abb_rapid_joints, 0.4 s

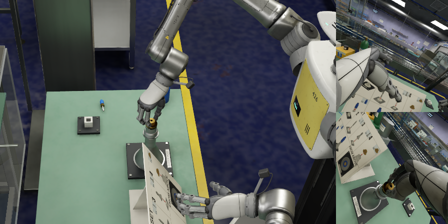R joints 108 60 -123 105 -100 20 -138, 603 -154 231, 0 0 -100, 83 56 0, 21, tips 15 31 134, 26 68 136, 7 69 135, -11 44 71. L joints 7 47 23 130 -119 63 -108, 535 277 395, 46 -77 -44, -88 -46 -12, 104, tips 9 10 133, 25 -112 135, 6 -113 135, -11 -113 131. Torso joints 789. Base. Camera 818 1113 1595, -15 -68 -72, -99 14 7
T_ROB_R: MoveAbsJ [108.4,60.4,-123.0,105.2,-100.3,20.2,-137.9], vmax, fine, tool0;
T_ROB_R: g_MoveTo 21.0;
T_ROB_R: Set_thumb [15.4,31.4,134.4];
T_ROB_R: Set_index [25.8,68.2,135.8];
T_ROB_R: Set_middle [6.6,69.1,135.3];
T_ROB_R: Set_ring [-10.6,43.7,71.3];
T_ROB_L: MoveAbsJ [6.6,47.3,22.6,130.4,-118.6,63.0,-107.9], vmax, fine, tool0;
T_ROB_L: g_MoveTo 103.7;
T_ROB_L: Set_thumb [8.8,9.9,133.1];
T_ROB_L: Set_index [24.9,-112.5,134.8];
T_ROB_L: Set_middle [6.5,-112.5,135.3];
T_ROB_L: Set_ring [-11.4,-113.2,131.3];
Set_torso [789.2];
Set_base [0.0,0.0,0.0];

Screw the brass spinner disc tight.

T_ROB_R: MoveAbsJ [109.1,60.3,-123.6,105.4,-100.6,20.1,-136.8], vmax, fine, tool0;
T_ROB_R: g_MoveTo 3.7;
T_ROB_R: Set_thumb [16.3,43.9,131.7];
T_ROB_R: Set_index [25.0,60.2,134.2];
T_ROB_R: Set_middle [6.7,63.1,133.7];
T_ROB_R: Set_ring [-10.6,43.7,69.3];
T_ROB_L: MoveAbsJ [6.7,47.3,22.7,130.4,-118.5,63.1,-107.8], vmax, fine, tool0;
Set_torso [788.2];
